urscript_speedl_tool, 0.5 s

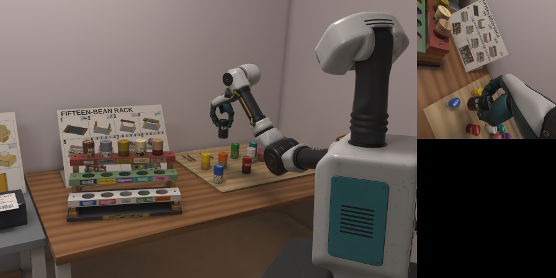R 70 360 1445, 14 96 22, -84 -1 54, 32, tips 15 21 124, 24 67 125, 6 69 125, -10 42 56, -22 42 51. Base. Camera 612, 1 28 96, 100 -4 0

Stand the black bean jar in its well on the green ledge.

speedl(in_tool([0.012, 0.011, -0.107, 0.00, 0.00, -0.01]), a=5)
rq_move(210)
set_thumb([0.000, 0.000, 0.000])
set_index([0.000, 0.000, 0.000])
set_middle([0.000, 0.000, 0.000])
set_ring([0.000, 0.000, 0.000])
set_little([0.000, 0.000, 0.000])
set_base([0.000, 0.000, 0.000])
